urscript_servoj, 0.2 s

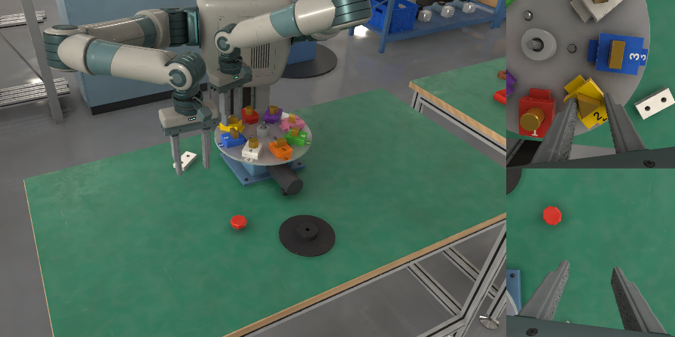R joints 104 38 -95 100 -78 92 -134, 610 -198 1018, 0 0 -100, 27 -96 0, 59. L joints 117 -1 -101 130 -76 65 -21, 309 -72 964, 0 0 -100, 56 -83 0, 38. Torso joints 659. Base. Camera 1528 -184 1717, -78 12 -61, 13 99 2
servoj([1.8233, 0.6595, -1.6553, 1.7414, -1.3652, 1.6087, -2.3384]) # right
rq_move(138) # right
servoj([2.0333, -0.0199, -1.7638, 2.2659, -1.3188, 1.1358, -0.3596]) # left
rq_move(179) # left
set_torso([0.659])
set_base([0.000, 0.000, 0.0000])

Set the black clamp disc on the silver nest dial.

servoj([1.8245, 0.6567, -1.6564, 1.7399, -1.3650, 1.6112, -2.3376]) # right
servoj([2.0524, -0.0060, -1.7379, 2.2597, -1.2811, 1.1508, -0.3812]) # left
set_base([0.000, 0.000, -0.0001])
